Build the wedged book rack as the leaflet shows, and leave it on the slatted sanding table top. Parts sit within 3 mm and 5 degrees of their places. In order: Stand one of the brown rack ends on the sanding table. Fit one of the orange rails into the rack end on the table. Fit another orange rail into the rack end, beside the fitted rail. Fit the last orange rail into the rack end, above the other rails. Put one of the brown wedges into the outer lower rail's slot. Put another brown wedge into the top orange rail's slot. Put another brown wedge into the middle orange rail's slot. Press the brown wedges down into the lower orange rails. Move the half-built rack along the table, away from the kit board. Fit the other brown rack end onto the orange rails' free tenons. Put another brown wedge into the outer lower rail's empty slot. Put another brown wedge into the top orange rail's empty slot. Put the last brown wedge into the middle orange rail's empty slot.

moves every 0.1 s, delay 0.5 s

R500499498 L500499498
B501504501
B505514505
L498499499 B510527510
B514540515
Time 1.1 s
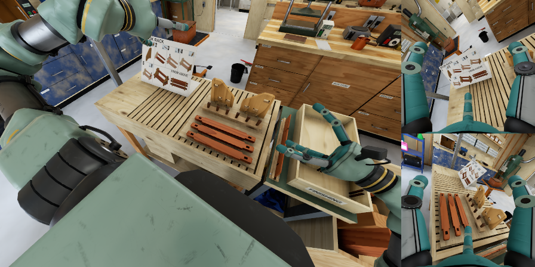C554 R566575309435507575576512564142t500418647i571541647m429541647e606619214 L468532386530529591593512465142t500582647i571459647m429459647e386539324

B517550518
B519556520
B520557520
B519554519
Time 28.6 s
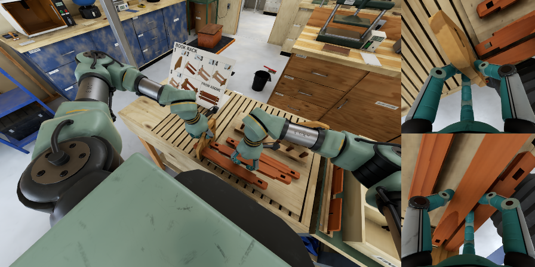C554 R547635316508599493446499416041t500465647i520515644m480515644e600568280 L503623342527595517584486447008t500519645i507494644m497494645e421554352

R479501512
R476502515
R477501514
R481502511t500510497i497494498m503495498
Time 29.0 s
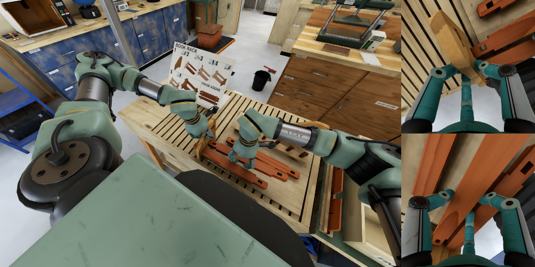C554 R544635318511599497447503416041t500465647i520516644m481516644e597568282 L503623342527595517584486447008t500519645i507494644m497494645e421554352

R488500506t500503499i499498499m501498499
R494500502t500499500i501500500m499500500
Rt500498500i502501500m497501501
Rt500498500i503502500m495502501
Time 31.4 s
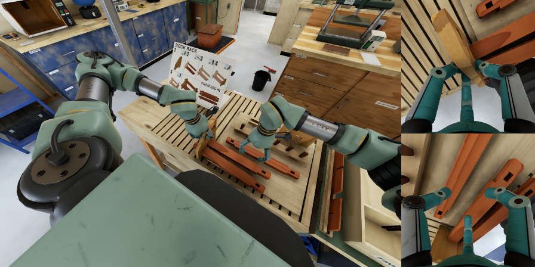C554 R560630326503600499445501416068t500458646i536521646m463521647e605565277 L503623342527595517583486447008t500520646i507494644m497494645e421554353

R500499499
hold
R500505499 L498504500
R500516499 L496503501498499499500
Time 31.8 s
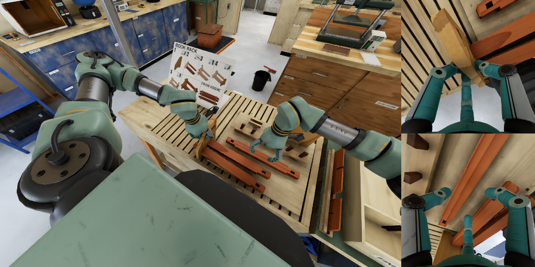C554 R568630326500600500445500417068t500458646i536521646m464521647e612565271 L503623342527595517583486447008t500520646i507494644m497494645e421554353

R500527498
R500533498
R500533498 L498503500499500499500
R500530499
R500523499
hold
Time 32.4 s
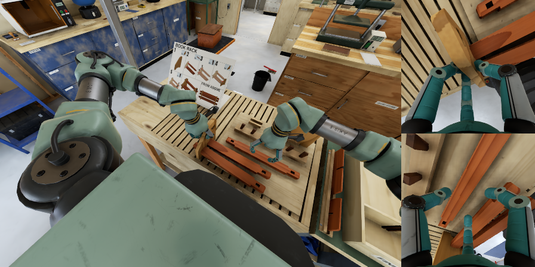C554 R569632326500600500445500417068t500458646i536521646m464521647e612566271 L503623342527595517583486447008t500520646i507494644m497494645e421554352

hold
hold
Rt500508500i493496500m507496500
Rt500512500i490494500m510494500
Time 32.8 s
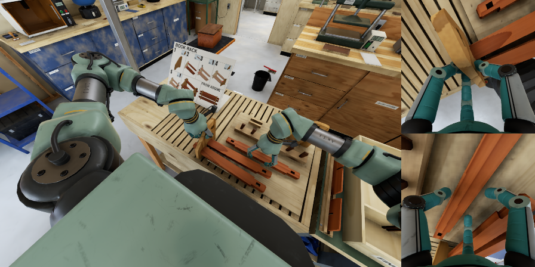C554 R569643326500600500445500417068t500458646i536521646m464521647e610573270 L502623343529594516583483447008t500520646i507494644m497494645e418554351

Rt500512500i490494500m510494500
Rt500498500i490494500m511494500
Rt500503499i498497499m503497499
Rt500509497i495495497m506495497
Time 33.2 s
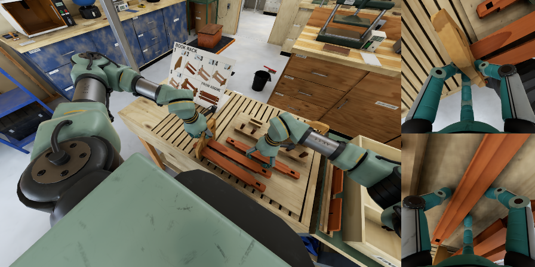C554 R568646326500600500445500417067t500458646i536521646m464521647e610575270 L502623343529594516583483447008t500520646i507494644m497494645e418554351

Rt500516496i493493496m508493496
Ri493492496
R500493498i493490497m507491497
R500481499m505490497e502493501
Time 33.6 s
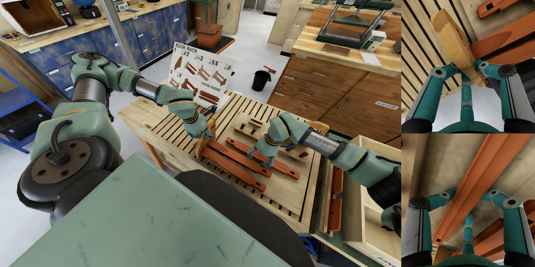C554 R568646326500600500445500417050t500463647i526517647m473517647e610575270 L502623343529594516583483447008t500520646i507494644m497494645e418554351

R499467499i491492496m509492496
R497455499
R489449495499501499500
R477448490497502497500i495492498m504492498
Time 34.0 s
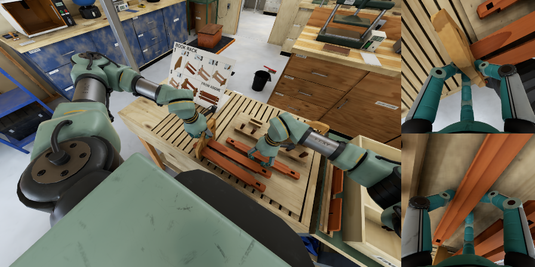C554 R569646326500600500445500417045t500466647i524517645m476517645e610575270 L502623343529594516583483447008t500520646i507494644m497494645e418554351

R465450486496502496500m505492498
R457453484496502495500
R458462488496502495500
R463474496
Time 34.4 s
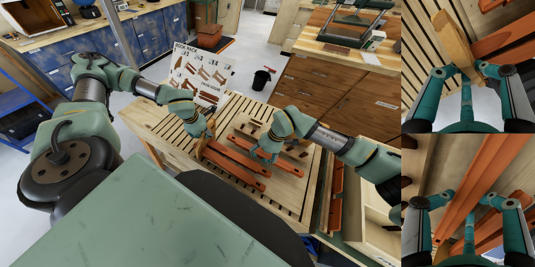C554 R568636326500600500445500417041t500465647i520516644m480516644e611571270 L502623343529594516583483447008t500520646i507494644m497494645e418554351

R473486502
hold
hold
hold
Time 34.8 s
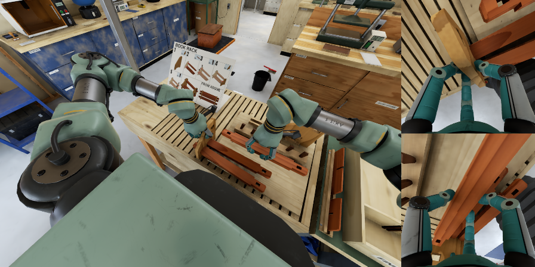C554 R558621322504600497443500418041t500465647i519516645m480516645e608560275 L502623343529594516583483447008t500520646i507494644m497494645e418554351

R500498499
hold
hold
R496499503501500498500
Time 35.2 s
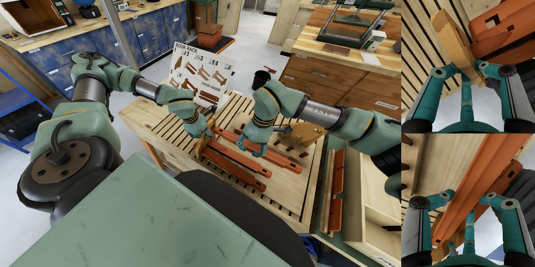C554 R550616322507600494442499419041t500465647i519516645m481516645e601555282 L502623343529594516583483447008t500520646i507494644m497494645e419554351

R492499507502500497500
R489499509
R488499509502500498500
R486500510
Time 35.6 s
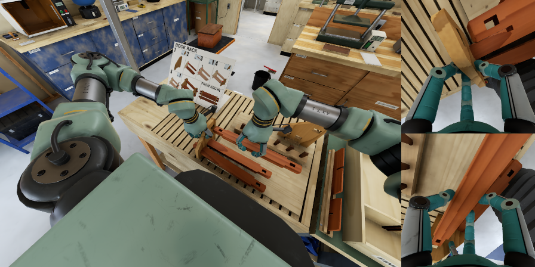C554 R549616322507600494442499419041t500465647i519516645m481516645e601555282 L502623343529594516583483447008t500520646i507494644m497494645e418554351

R482501512
R479501515i495491497m504492497
R476502516
R479502514
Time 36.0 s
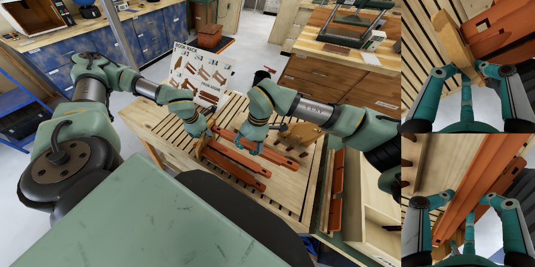C554 R547616324509599496442502419041t500465647i519516645m481516645e598555284 L502623343529594516583483447008t500520646i507494644m497494645e418554351

R484503510501500502500
R492504505503500504500
R498506501504500506500t500511497i497494498m503495498
Rt500504499i499498499m501498499
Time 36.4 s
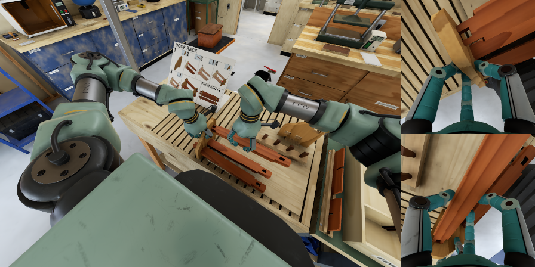C554 R541616328510599497442503419041t500465647i519516645m481516645e592555287 L502623343529594516583483447008t500520646i507494644m497494645e418554351

Rt500499500i501500500m499500500
R500500499t500498500i502501500m497500500
Rt500497500i503501500m496501500
Rt500496500i504502500m495502500
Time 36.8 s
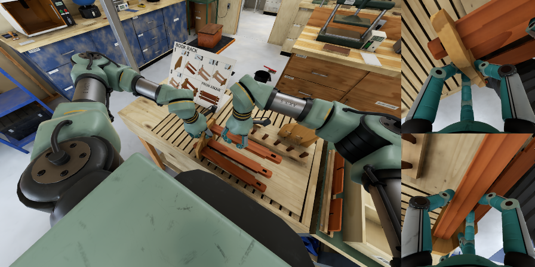C554 R536618332508600498442503419040t500465647i519516645m481516644e587556290 L502623343529594516583483447008t500519646i507494644m497494645e419554351

Rt500492499i512504501m486505501
Rt500496500i513504502m487503502
Rt500499500i510502502m490502502
Ri506501501
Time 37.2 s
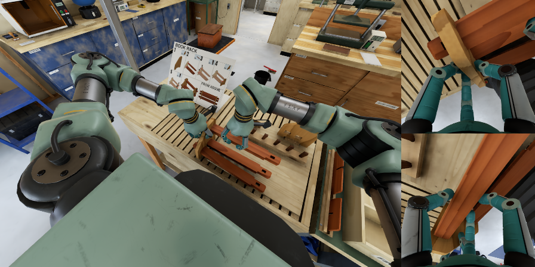C554 R536619332504600500442503419045t500463647i521517645m480517644e589559289 L502623343529594516583483447008t500520646i507494644m497494645e418554351

R501499498501500500500
R507499493502500501500t500501500m499500500
R515498487503500502500i501500500m499500500
R525497480505500504500e535510477
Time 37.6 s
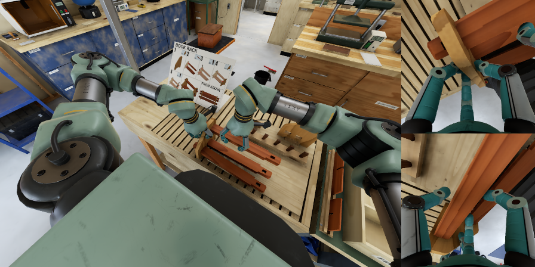C554 R536619332504600500442503419064t500456647i532521646m467521646e589559289 L502623343529594516583483447008t500520646i507494644m497494645e419554351

R532497476506500505500
R535497473506500506500
R534497473506500505500
R530497476505500505500
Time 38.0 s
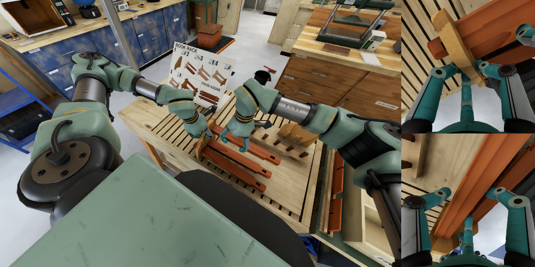C554 R537619331504600501442503419067t500458647i536521647m465521647e590559288 L502623343529594516583483447008t500520646i507494644m497494645e419554351

R524497481504500503500
R515497488503500502500
R507498494
hold
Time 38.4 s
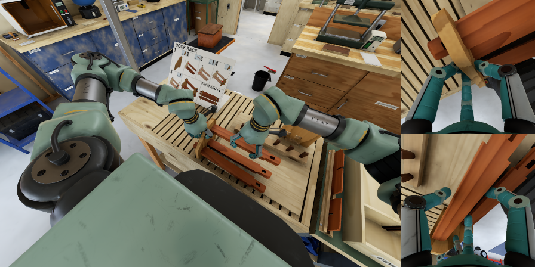C554 R547619324498600507441505419067t500458647i536521647m464521647e602562280 L502623342529594516583483447008t500520646i507494644m497494645e419554351

hold
hold
R500499499t500509500i493496500m507495500
Rt500513500i490494500m510494500
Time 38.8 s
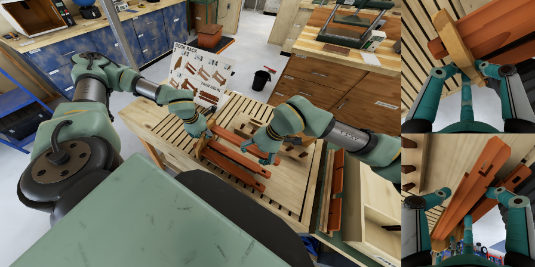C554 R554618319495599512441507419067t500458647i536521647m464521647e613564270 L502623343529594516583483447008t500520646i507494644m497494645e418554352

Rt500513500i490494500m510494500
Rt500500499i490494500m500499500
Rt500506497i497496498m503496498
Rt500511496i494493496m508493496
Rt500515496i490492495m513492495
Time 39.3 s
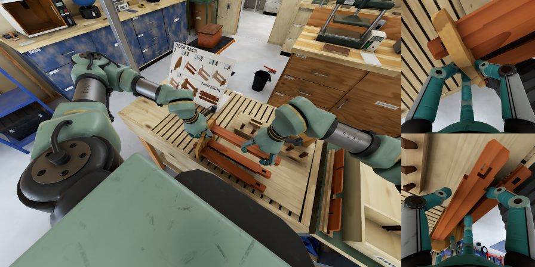C554 R554618319495599512441507419064t500460647i535520647m466520647e614564269 L502623343529594516583483447008t500520646i507494644m497494645e418554351

hold
R500495499499500499500m508492497
R499489499497500496500i495492497m504492498
R498483500495500494500i497491497m503492498
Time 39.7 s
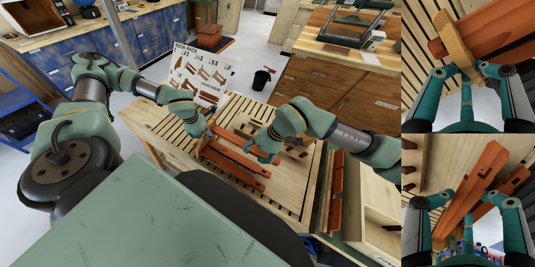C554 R554618319495599512441507419050t500464647i525517647m472517647e613564269 L502623343529594516583483447008t500520646i507494644m497494645e418554351

R497480500495500492500
R497483500495500493500m502491498 Lt500484492i482511487m517513486
R499489499 Lt500501500i499500500m501500500
R500494499 Lt500501500i501499500m499499500
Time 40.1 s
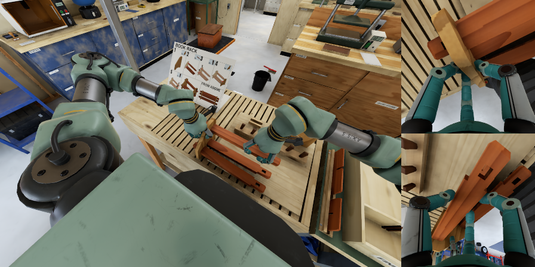C554 R554618319495599512441507419042t500466647i521517645m479517644e613564270 L502623343529594516583483447008t500520646i507494644m497494645e418554351

Ri498490498m502491498 Lt500501500i502498500m498498500
Lt500502499i502498499m498498499
Lt500506499i510494500m490495500
Ri498490498m501490498 Lt500508500i511494501m485494501
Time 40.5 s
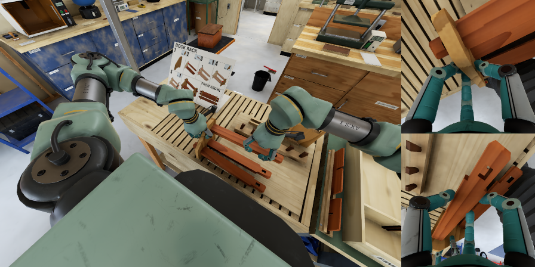C554 R554613319502600507442507419042t500466647i521517644m479516644e610557274 L502623343529594516583483447008t500520646i507494644m497494645e418554351

Ri495493497m505493498 Li510495502m486495502
Lt500500501
Lt500496500i503499501m495499500
Lt500495500
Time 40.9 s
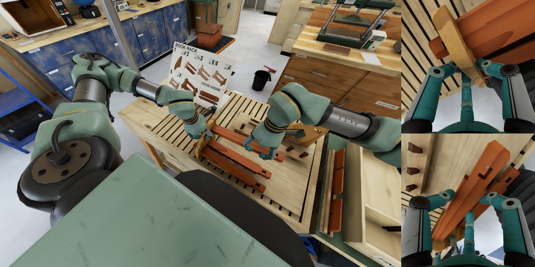C554 R554612318504600505442507419042t500465647i521516645m479516644e609555275 L502624342529594516583483447015t500524646i510493645m494492645e418555351

hold
L498493497t500498500i501500500
L495482495
L494467497500500502500
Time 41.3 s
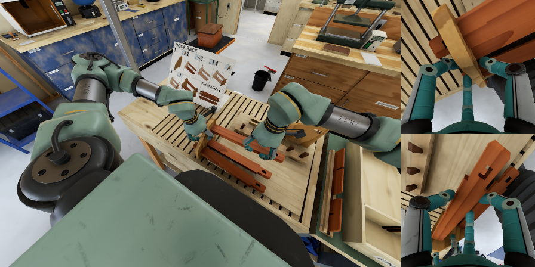C554 R554612318504600506442507419042t500465647i520517644m480516645e610555275 L502624342529594516583483447037t500531646i521487646m480487647e419555351

L495454501501500505500
L503447512501500509500i496502500m503502500
Ri497492498m504492497 L513446522502500513500
L527453530502499516500i497502500m503502500e554458518
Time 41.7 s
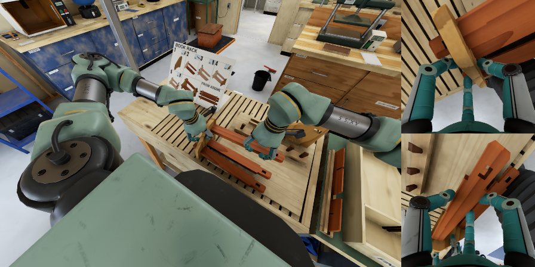C554 R554612318504600505442507419042t500466647i520517644m480517645e609555274 L502624342529594516583483447036t500526646i522487646m478487646e418555351

L540464533502499518500t500492497i492505496m508505496
L551477533502499517500t500497500i500501500m501501500
L558488530502500516500t500494498i492505496m508505497
L561497527502500514500t500486494i481511489m518511490
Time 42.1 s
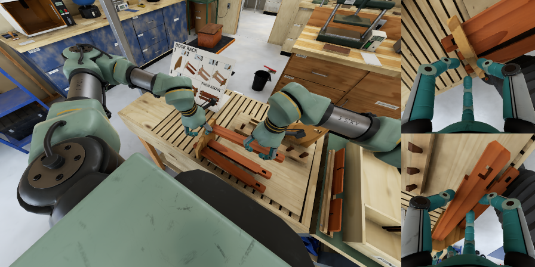C554 R554612318504600506442507419042t500466647i520517644m480516645e610555275 L500612343525595516584487447036t500526646i522487646m478487646e418548351

L562503523502500513500t500499500i498501500m501501500
L563510518502500513500t500505503i509494505m491495504
L564516511502500513500
Ri498491498m503491498 L563523503502500512500
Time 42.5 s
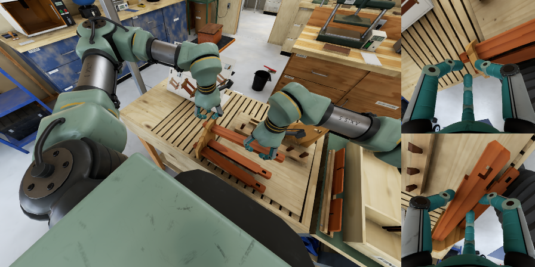C554 R554612318504600505442507419041t500466647i520517644m480516644e610555274 L510600354507598518585503448023t500521645i516491645m484491644e437535357

L561529495502500511500
L559533490502500511500m499499501
L557535488502500511500i501500500
L553537487502500510500
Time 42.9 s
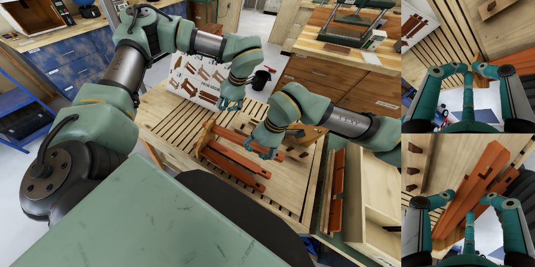C554 R554612318504600505442507419042t500466647i520517644m480516644e609555275 L529600363492598519584517448014t500518645i511494644m488494644e465531358

L548540486502500508500
L538539487501500505500
L526535489
L515525492
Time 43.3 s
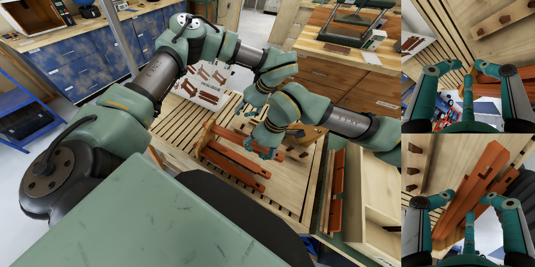C554 R554612318504600505442507419042t500466647i520516644m480516644e609555275 L548609363478595520580529448027t500521646i518489646m481490646e493535352

L506514495
L501505498
hold
L498499499
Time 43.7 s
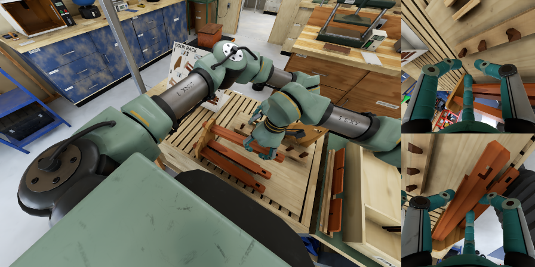C554 R553612318504600506442507419042t500465647i520516644m480516644e608555275 L564622360468592521577539449027t500521646i518489646m481489647e516546339

hold
L498500499
L498507499
L499514499
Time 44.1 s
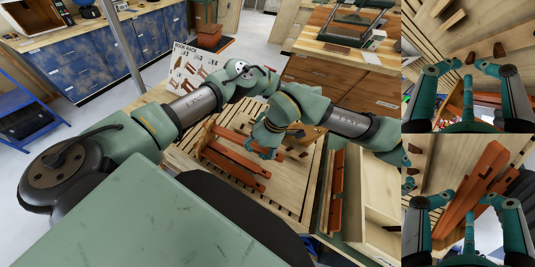C554 R554612318504600506442507419042t500465647i520516644m480516644e608555275 L569628358467592521577539449027t500521646i518489646m481489647e521552334

L499519499
L499519499501500500500
Ri499490498m503490497 L498514499
Lt500502501
L498506497500500501500t500499502i496502500m505503500
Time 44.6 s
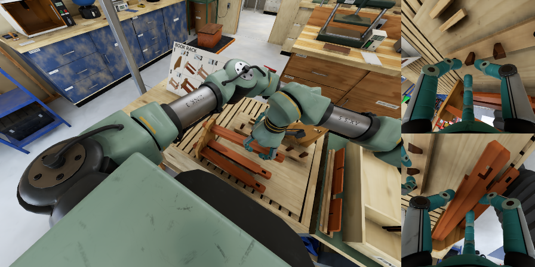C554 R554612318504600506442507419042t500465647i520516644m480516644e609555275 L569629358468592521577539449027t500521646i518489646m481489647e521552334

hold
Lt500499502i496502500m505503500
L499502497t500499501i496503500m505503500
Ri495493498m504493498 Li496503500
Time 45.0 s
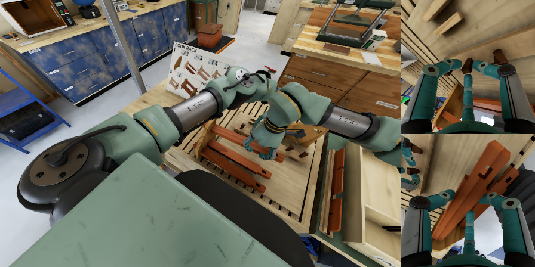C554 R554612318504600506442507419042t500465647i520516644m480516644e609555275 L569634359468592522577539449024t500517645i518489646m481489647e522556333

Lt500499500i496503498m505503498
L498496497i496502498
L498489497t500498500i496502498m505502498
L498480498
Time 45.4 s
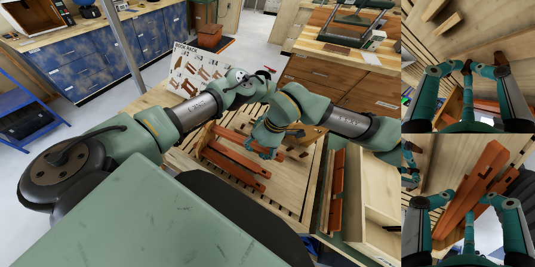C554 R554612318504600506442507419042t500465647i521516644m480516644e609555275 L569635359468592521577538449015t500512645i515491647m485492647e522557333

L498473499t500498499
L498470499t500499499i497501499m503501498
L498472498
L498477498t500501500i498500499m502501499
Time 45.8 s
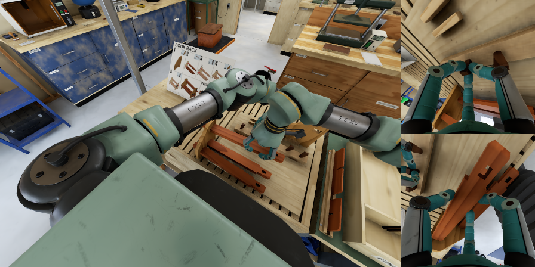C554 R554612318504600506442507419041t500465647i520516645m480516644e609555275 L569635358468592521577539449009t500510645i512494646m488494647e522557333

Lt500499500i497501499m503501499
Lt500498499i496501498
Lm504501498
hold
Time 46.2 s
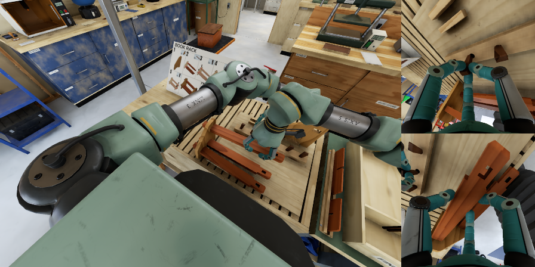C554 R554612318504600505442507419041t500465647i520516645m480516644e608555275 L569629358467592522577539449009t500510646i513494646m489494647e521552334

Li497501499m504502498
L498498499500499500500
L496494500500496498500
L494490502501492496500
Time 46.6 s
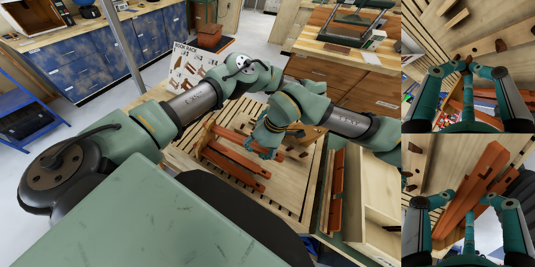C554 R554612318504600506442507419041t500465647i520516645m480516644e609555275 L569624358467592522577539449009t500510646i512494646m488494647e521548334

L491484504502486494500
L489481505502482492500m504501498e482495516
L487478507502479491500e479494518
L487477507502478490500e477491518
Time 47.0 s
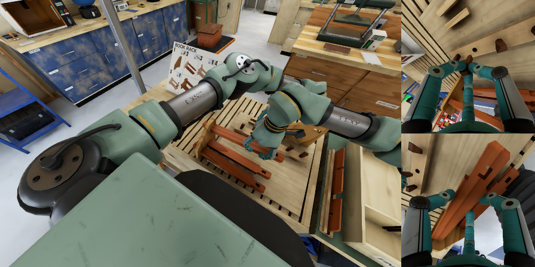C554 R554612318504600505442507419041t500465647i520516645m480516644e609555275 L569624358467592522577539449009t500509645i512493646m488494646e521548334

L486477507502477490500m504501499e477489517
Ri497492497 L485477505502477491500e476490516
L482479504501477492500
L479480504500477492500
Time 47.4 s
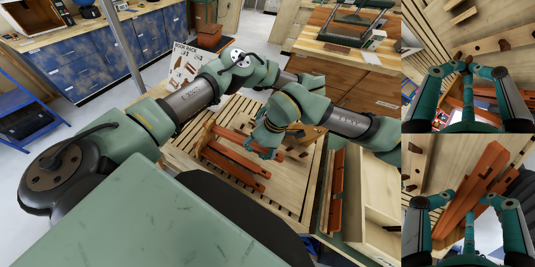C554 R554612318504600506442507419041t500465647i520516645m480516644e608555275 L567620359469593519584536460008t500509645i512493646m488494646e517545338

L476482503498476493500
L475483502498476493500
L474483502497476494500
L474483502497476493500
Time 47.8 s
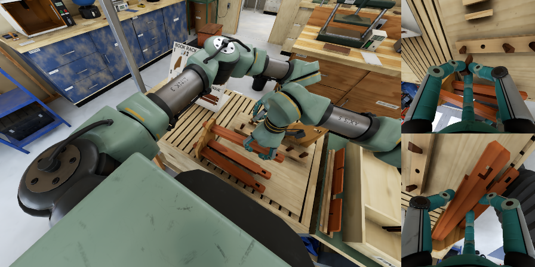C554 R554612318504600505442507419041t500465647i520516645m480516644e609555275 L563613361476596514595527483009t500509645i512493646m489494647e509542344

L474483502497476493500
L474484501498476493500
L474484501498477494500
L474484501497477494500t500498499
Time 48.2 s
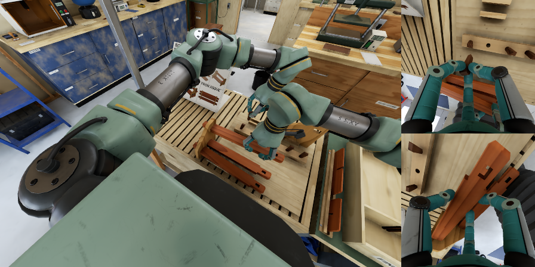C554 R554612318504600506442507419041t500465647i520516644m480516644e609555275 L557608363481598508598518509008t500509645i513493646m489494647e498540350

L474484501497477494500
L474484501497476494500
L474484501497476494500
L474484501497476493500
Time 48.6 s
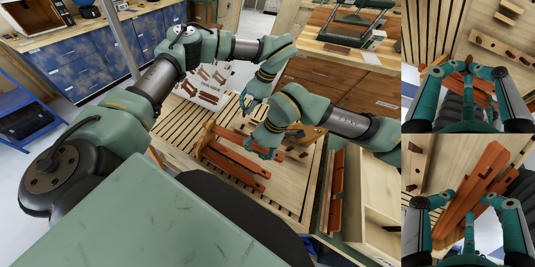C554 R554612318504600506442507419041t500465647i520516644m480516644e609555274 L549603363488599501593511534008t500509645i513493646m489494647e486539355

L474484501497476494500
L475485499497476494500
Ri498491498m504493497 L474488496496477495500e468513502
L474491492494477496500e469515501
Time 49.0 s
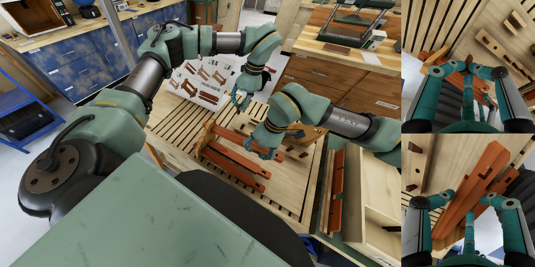C554 R554612318504600506442507419041t500465647i520516644m480516644e609555274 L541598364495600496582506557008t500509645i513493646m489494647e473540358

L473495489493477497500e469516500
L472497487491477498500m504501498e468512498
L472498485491477499500e469514498
L472499485490477499500e467514496
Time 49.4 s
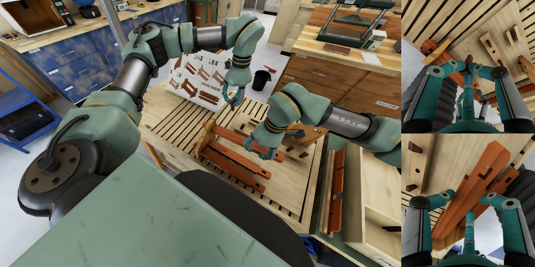C554 R554612318504600506442507419041t500465647i520516644m480516644e609555274 L533594365504600492564503577008t500509645i513493646m489494647e461541359

L472498484490477499500
L472498485490478499500
L472499484490478499500
L472499484490478498500i496502498
